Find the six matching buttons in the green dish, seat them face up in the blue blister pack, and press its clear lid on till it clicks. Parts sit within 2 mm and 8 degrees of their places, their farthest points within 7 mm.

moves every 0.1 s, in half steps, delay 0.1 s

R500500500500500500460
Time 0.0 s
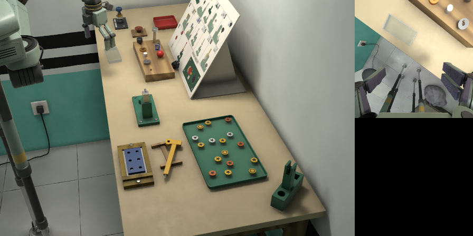C537 R420704641500600505575503434120e336662667

R501490499501502499500
R503472497501506496500
R515456487505512491500e513494501
R534450472508518485500e543506515
R554458452508520483500e564500515
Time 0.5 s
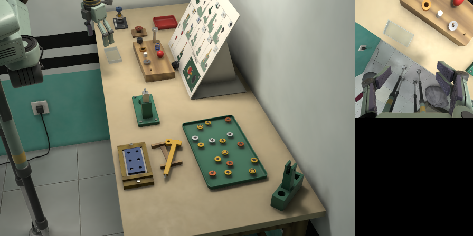C537 R422697639505600507571502429097e337662667

R569478439508520483500e571484505
R577490430509520484500e575472495
R577496430509520484500e586488500
R579498428508520483500e598500503
R579498431508520483500e606512502
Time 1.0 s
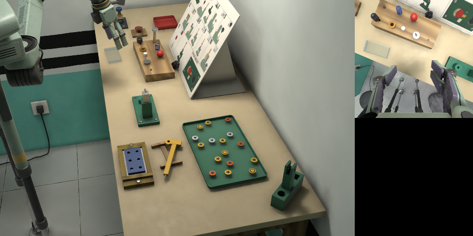C537 R441692621522597513556498417080e357658668

R576496431506518484500e600510494
R579496428506520481500e604514487
R577498430508520483500e598512481
R577498430508520483500e592506473
R579498431508520483500e593516469
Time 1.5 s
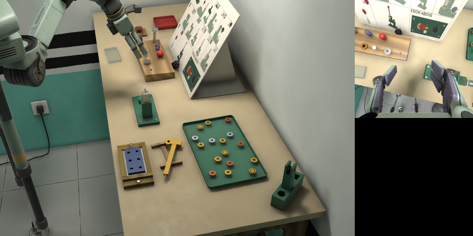C537 R462691603538591514540498408080e386661665

R579498428508520483500e587514463
R578498433506518484500e576508461
R572496436506518484500e575518463
R558498448505516486500e558520469
R542500463504510490500e534508477
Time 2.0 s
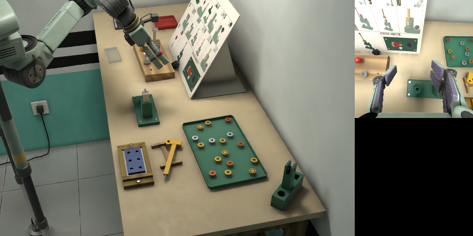C537 R482690584553584512523499403080e408663655

R522500482503506494500e516502488
R508498494
hold
hold
hold
B501498498
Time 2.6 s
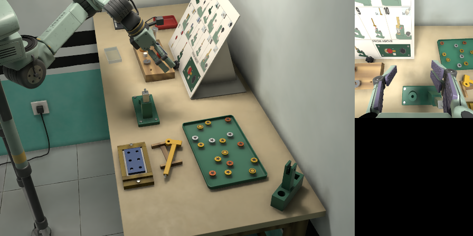C537 R486690581556582511519500402080e413664652

B504492492
B508484485
B511476478
B514470472
B516465467
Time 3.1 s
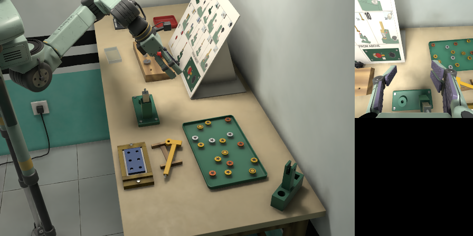C537 R494690568557582508514500401080e423665645

R501502499 B517462464
B518460463
B517462464
B516464466
B515468470
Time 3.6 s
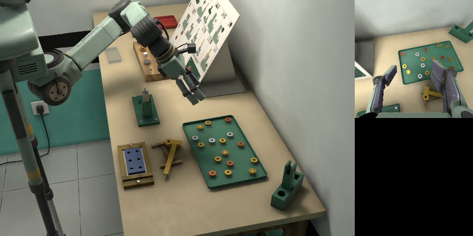C537 R513690526557582500500500400080e456665611

B513473474
B509481481
R497498503499500499500 B505488488
hold
hold
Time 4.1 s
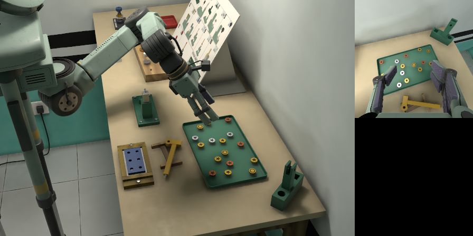C537 R519690508557582496493500400080e468665596

hold
hold
hold
hold
R501502501500500500460
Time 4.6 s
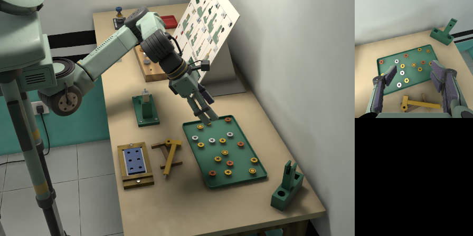C537 R519690509557582496494500400080e467665596

R504508504499498504460
R508518510499496510460
R513530515499492518460
R519540520500490524463
R524548524498488528500
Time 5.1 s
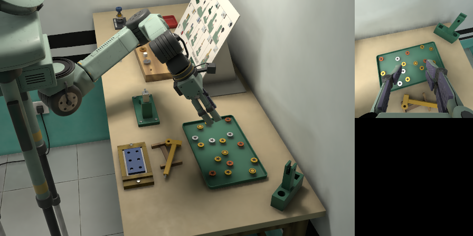C537 R521695511549587498498499400053e468666596

R525552526498488528500
R525552526498488528500
R525552526497488530500
R524550524497486530500
R519550523498488528500
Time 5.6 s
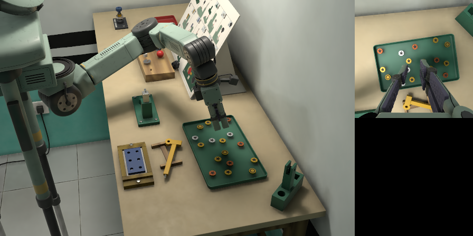C537 R529710519521598500511498401029e474675594

R515550516498488528500
R510548512500490524500e515522487
R506538505499492518500e507504490
R503526503499494513500e501494493
R500510500
